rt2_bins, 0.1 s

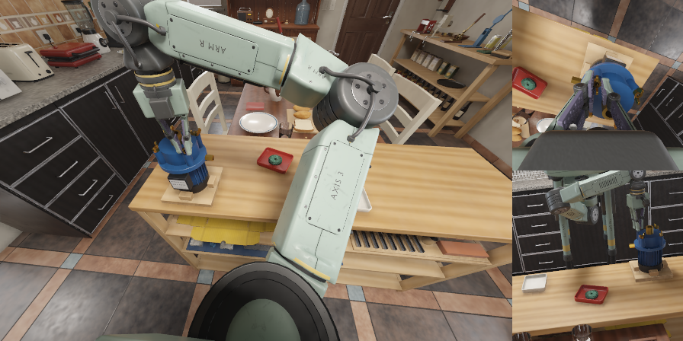R 560 221 218, 0 0 -100, -30 95 0, 11. Base. Head 5 47. Camera 235 7 490, 68 6 -73, 9 -100 0

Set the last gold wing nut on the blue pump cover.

0 128 128 128 128 128 95 178 128 128 128 128 128
